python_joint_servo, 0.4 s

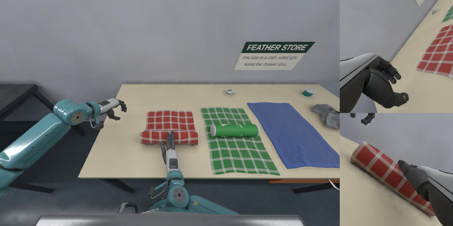R joints 7 14 -69 106 -63 -70 86, 364 7 806, 55 11 -83, 83 -6 55, 29, tips 55 104 74, 26 142 98, 4 154 101. L joints 27 51 -25 113 46 -52 12, 524 254 927, 24 -11 -97, -87 41 -26, 34, tips 15 -22 124, 21 -72 125, 4 -71 125. Torso joints 319. Base. Head 0 49. Camera 141 0 1372, 66 0 -75, 0 -100 0
right.servo_j([0.122, 0.237, -1.211, 1.856, -1.095, -1.222, 1.499])
right.gripper.move(0.029)
right.move_thumb(0.055, 0.104, 0.074)
right.move_index(0.026, 0.142, 0.098)
right.move_middle(0.004, 0.154, 0.101)
left.servo_j([0.465, 0.893, -0.440, 1.975, 0.811, -0.908, 0.206])
left.gripper.move(0.034)
left.move_thumb(0.015, -0.022, 0.124)
left.move_index(0.021, -0.072, 0.125)
left.move_middle(0.004, -0.071, 0.125)
torso.move(0.319)
base.move(0.000, 0.000, 0.000)
head.move(0.002, 0.851)

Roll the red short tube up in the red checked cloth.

right.servo_j([0.142, 0.228, -1.186, 1.848, -1.039, -1.209, 1.471])
right.gripper.move(0.014)
right.move_index(0.026, 0.139, 0.101)
right.move_middle(0.004, 0.147, 0.108)
left.servo_j([0.467, 0.892, -0.440, 1.974, 0.811, -0.908, 0.205])
left.move_thumb(0.015, -0.023, 0.124)
